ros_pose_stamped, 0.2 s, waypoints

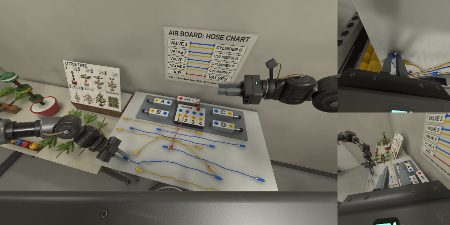R 476 -204 341, 33 90 -28, 94 -34 0, 27. L 309 228 19, -20 -58 -79, 95 -32 -1, 14. Base. Head 0 53. Camera 125 0 650, 61 0 -80, 0 -100 0
right_pose: {position: {x: 0.4761, y: -0.2037, z: 0.3409}, orientation: {x: -0.655, y: -0.457, z: -0.493, w: 0.346}}
right_gripper: {position: 0.0272}
left_pose: {position: {x: 0.3090, y: 0.2283, z: 0.0189}, orientation: {x: 0.768, y: 0.552, z: -0.267, w: 0.187}}
left_gripper: {position: 0.0135}
base: {forward: 0.0000, left: 0.0000, turn_left: 0.000}
head: {pan: 0.002, tilt: 0.919}

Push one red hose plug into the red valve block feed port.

right_pose: {position: {x: 0.4754, y: -0.2033, z: 0.3413}, orientation: {x: -0.653, y: -0.462, z: -0.493, w: 0.342}}
left_pose: {position: {x: 0.3091, y: 0.2281, z: 0.0190}, orientation: {x: 0.769, y: 0.548, z: -0.269, w: 0.188}}
left_gripper: {position: 0.0275}
base: {forward: 0.0010, left: 0.0000, turn_left: 0.000}
